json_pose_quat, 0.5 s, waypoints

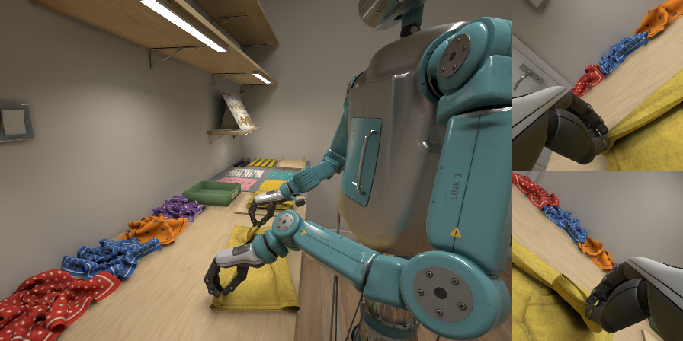R 376 -181 853, 26 -4 -96, 95 -14 27, 0, tips 16 42 123, 21 55 125, 4 54 124. L 438 117 818, 26 2 -97, -96 -5 -26, 0, tips 16 -42 121, 21 -55 124, 4 -58 124. Base. Camera 332 623 1220, 6 -97 -22, -100 -7 1
{"right": {"position": [0.376, -0.181, 0.853], "rotation": [0.102, 0.748, 0.650, 0.088], "gripper": 0.000, "thumb": [0.016, 0.042, 0.123], "index": [0.021, 0.055, 0.125], "middle": [0.004, 0.054, 0.124]}, "left": {"position": [0.438, 0.117, 0.818], "rotation": [0.095, -0.718, 0.683, -0.089], "gripper": 0.000, "thumb": [0.016, -0.042, 0.121], "index": [0.021, -0.055, 0.124], "middle": [0.004, -0.058, 0.124]}, "base": [0.000, 0.000, 0.000]}

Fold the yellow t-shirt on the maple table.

{"right": {"position": [0.350, -0.182, 0.816], "rotation": [0.123, 0.780, 0.607, 0.092], "thumb": [0.016, 0.048, 0.120], "index": [0.021, 0.049, 0.123], "middle": [0.004, 0.054, 0.123]}, "left": {"position": [0.428, 0.117, 0.804], "rotation": [0.111, -0.716, 0.682, -0.104], "thumb": [0.016, -0.043, 0.121], "index": [0.021, -0.053, 0.123], "middle": [0.004, -0.058, 0.123]}}
